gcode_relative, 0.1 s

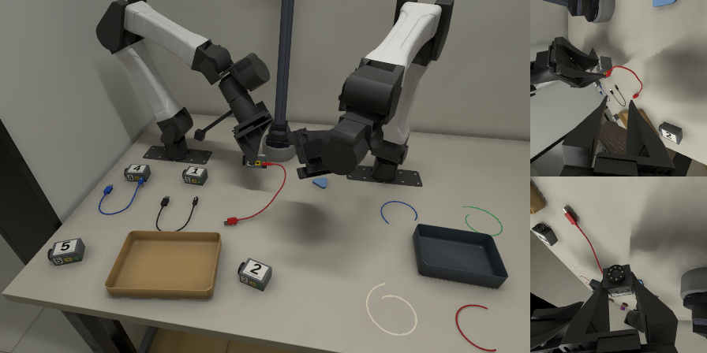R 167 -48 90, 32 54 -78, -86 -17 -48, 40. L 245 83 156, -28 -71 -65, 64 37 -68, 36. Camera 803 100 565, -76 -14 -63, -17 99 0

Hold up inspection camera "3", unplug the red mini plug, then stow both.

T1 G91 G1 X-1.3 Y5.0 Z2.9 A0.3 B-3.3 C0.7 S29.8
T2 G91 G1 X-4.9 Y-8.9 Z-1.6 A-1.4 B0.3 C-3.1 S36.0
